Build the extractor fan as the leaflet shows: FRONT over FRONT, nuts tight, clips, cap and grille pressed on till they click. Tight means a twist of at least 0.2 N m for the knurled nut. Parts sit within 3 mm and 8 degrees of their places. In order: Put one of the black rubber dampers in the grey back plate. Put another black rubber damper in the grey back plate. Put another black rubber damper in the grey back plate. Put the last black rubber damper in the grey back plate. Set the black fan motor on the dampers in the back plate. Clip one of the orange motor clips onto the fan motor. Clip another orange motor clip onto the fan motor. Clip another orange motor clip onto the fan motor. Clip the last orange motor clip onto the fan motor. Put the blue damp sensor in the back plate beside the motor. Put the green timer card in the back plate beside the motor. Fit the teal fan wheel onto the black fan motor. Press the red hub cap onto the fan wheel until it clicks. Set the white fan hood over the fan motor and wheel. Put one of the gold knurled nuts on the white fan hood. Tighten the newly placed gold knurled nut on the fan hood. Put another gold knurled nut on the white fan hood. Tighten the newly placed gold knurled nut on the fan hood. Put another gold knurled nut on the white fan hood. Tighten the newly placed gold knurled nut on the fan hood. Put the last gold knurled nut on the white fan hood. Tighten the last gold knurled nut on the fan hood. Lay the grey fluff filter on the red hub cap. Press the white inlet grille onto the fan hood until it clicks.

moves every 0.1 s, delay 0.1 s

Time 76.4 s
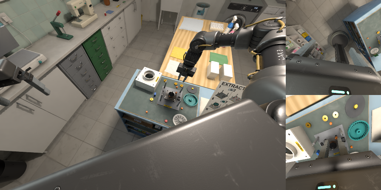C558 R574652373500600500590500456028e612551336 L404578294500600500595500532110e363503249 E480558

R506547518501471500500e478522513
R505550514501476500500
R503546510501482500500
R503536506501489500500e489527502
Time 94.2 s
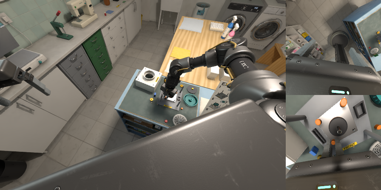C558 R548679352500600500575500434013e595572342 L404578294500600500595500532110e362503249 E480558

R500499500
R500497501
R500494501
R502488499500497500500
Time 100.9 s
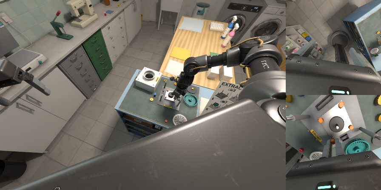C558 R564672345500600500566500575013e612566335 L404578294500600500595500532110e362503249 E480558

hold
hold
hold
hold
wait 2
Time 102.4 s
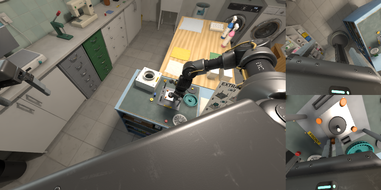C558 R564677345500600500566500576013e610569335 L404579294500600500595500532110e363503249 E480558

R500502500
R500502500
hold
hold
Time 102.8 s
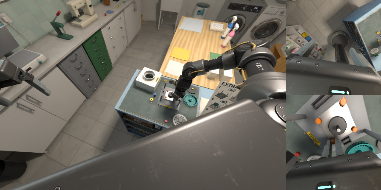C558 R564678345500600500566500576013e610570335 L404579294500600500595500532110e363503249 E480558

hold
R500502499
R500505499
R500506499
R500506499
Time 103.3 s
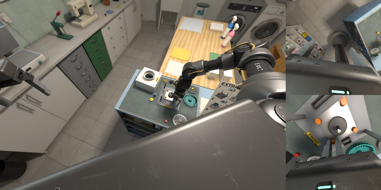C558 R564679345500600500566500575013e610570335 L404579294500600500595500532110e363503249 E480558

hold
hold
hold
R500503499
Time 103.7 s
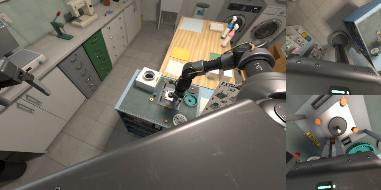C558 R564679346500600501566499575013e610570336 L404579294500600500595500532110e363504249 E480558

R500501499
R500500499
hold
R500499499
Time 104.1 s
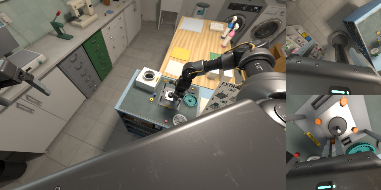C558 R564679345500600500566500576013e610570335 L404579294500600500595500532110e362503249 E480558

hold
hold
R500499499500500500515
hold
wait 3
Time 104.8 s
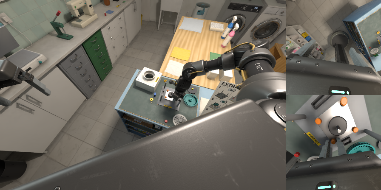C558 R564679345500600500566500576028e610570335 L404579294500600500595500532110e362503249 E480558

hold
R500496501
R500489500
R498479501500502500500
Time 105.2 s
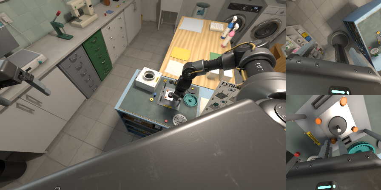C558 R564678345500600500566500576028e610570335 L404579294500600500595500532110e362503249 E480558

R495470502500504500500
R490462504500509500500
R483457506500514500500
R474459510499522500500e483477513
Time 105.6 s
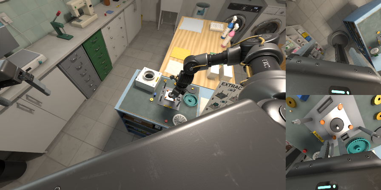C558 R561666346500600501571500570028e612565335 L404579294500600500595500532110e362503249 E480558

R466465513499528500500
R459479516499534499500
R454494518500539499500
R453513518500540500500
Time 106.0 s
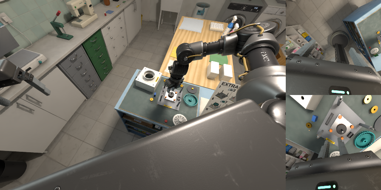C558 R549655351500600500592500539028e604557341 L404578294500600500595500532110e363503249 E480558

R455527518500538500500
R461536515500534500500
R467538512500528500500
R477533508501520500500
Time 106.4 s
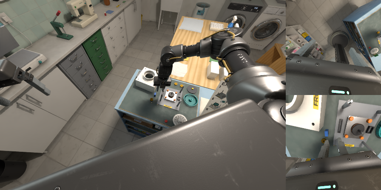C558 R533664358500600499600499492028e586565347 L404578294500600500595500532110e363503249 E480558

R486524505501513501500
R493515503501508500500
R497509502
R498505501
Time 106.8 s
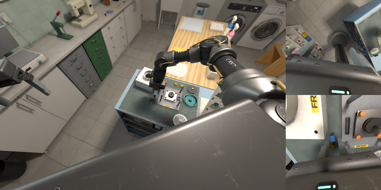C558 R527673360500600500597500475028e578573348 L404578294500600500595500532110e363503249 E480558

hold
hold
hold
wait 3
R500504499500501501500
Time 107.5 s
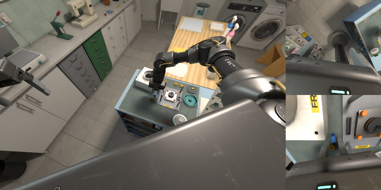C558 R527674360500600500597500475028e577574348 L404578294500600500595500532110e363503249 E480558

R500509498500503501500
R500513498
R500513499
R500512500e494504500
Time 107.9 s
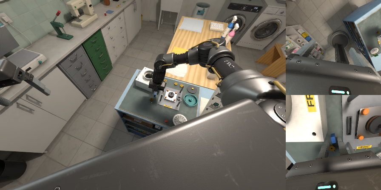C558 R527677360499600500596500473028e578576347 L404578294500600500595500532110e363503249 E480558

R500509500e496502500
R500505500
hold
hold
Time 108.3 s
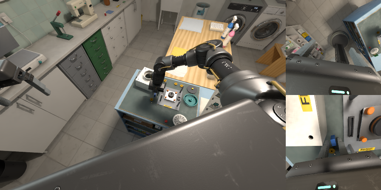C558 R527680360499600500596500473028e576577347 L404578294500600500595500532110e363503249 E480558

hold
R500500500500500500472
hold
hold
hold
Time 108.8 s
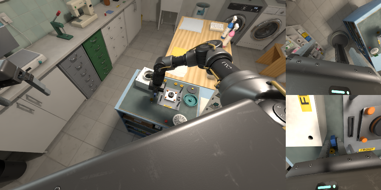C558 R527681360499600500596501473017e576577347 L404578294500600500595500532110e363503249 E480558

hold
hold
R503496499
R508489498
R515479498500501500500
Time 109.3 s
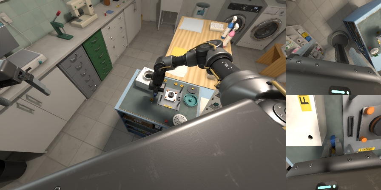C558 R527680359499600500596501473013e576577347 L404579294500600500595500532110e363503249 E480558

R522470496500502500500
R530463495
R537458493500502500500
R541459493499502500500
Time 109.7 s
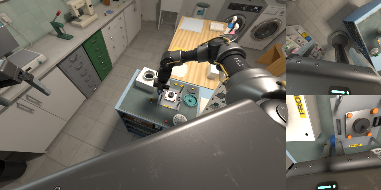C558 R536668358499600500596501471013e586570346 L404579294500600500595500532110e363503249 E480558

R542465492499503500500
R543475492
R543485492500502500500
R543496493500502499500
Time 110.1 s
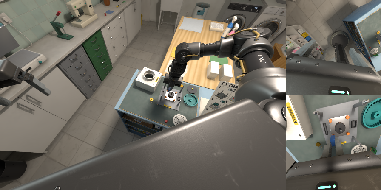C558 R552656355499600500595501468013e603562341 L404578294500600500595500532110e363503249 E480558

R542505493500503500500
R539514493e527502481
R535523493500502500500
R528529495
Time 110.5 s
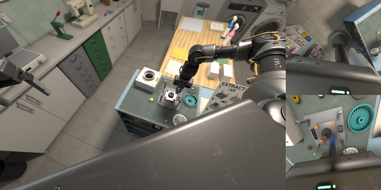C558 R567659352499600500594501465013e616561332 L404578294500600500595500532110e362503249 E480558

R521532496500502500500
R514529498
R507524499
R502516500
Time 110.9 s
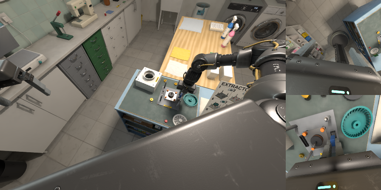C558 R575670350499600500593501463013e620565328 L404579294500600500595500532110e362503249 E480558

R499508500
hold
hold
hold
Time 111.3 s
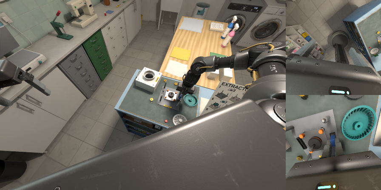C558 R575673350499600500593501463013e620568329 L404579294500600500595500532110e363503249 E480558

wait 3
R500501499507499503500
R499503498514499506500
R500504496515499507500
R501504497511500506500
